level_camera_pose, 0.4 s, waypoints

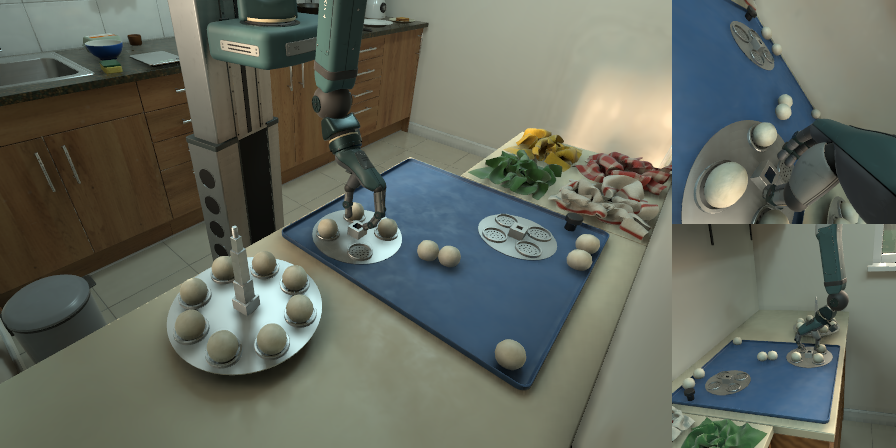R 62 445 641, -16 97 -17, 74 0 -67, 39, tips 15 20 124, 21 74 125, 4 74 125. Base. Camera 494, 2 59 81, 100 -3 0
R516611410484597483574500433039t500500500i500500500m500500500 B500500500

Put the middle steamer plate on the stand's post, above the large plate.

R516618410484597483574500433030t500504500i501496500m500495500
